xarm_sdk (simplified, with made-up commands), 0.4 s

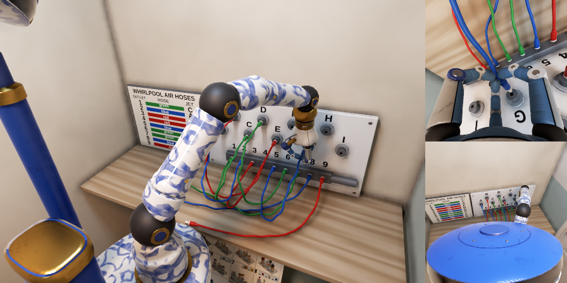R 580 -240 1077, 18 0 -98, 81 56 15, 6, tips 0 -10 132, 12 5 133, -9 4 133. Base. Camera -284 -413 1655, 73 46 -50, 49 -87 -7
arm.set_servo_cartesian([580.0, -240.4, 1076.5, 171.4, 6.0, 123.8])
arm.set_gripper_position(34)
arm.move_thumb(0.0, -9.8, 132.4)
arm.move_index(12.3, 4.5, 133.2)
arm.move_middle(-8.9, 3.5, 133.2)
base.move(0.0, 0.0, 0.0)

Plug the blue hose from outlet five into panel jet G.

arm.set_servo_cartesian([588.4, -240.8, 1077.1, 170.5, 6.8, 122.2])
arm.set_gripper_position(0)
arm.move_thumb(0.0, -5.5, 129.9)
arm.move_index(2.9, 1.4, 127.7)
arm.move_middle(-0.8, 0.5, 127.8)
base.move(0.1, 0.1, 0.0)
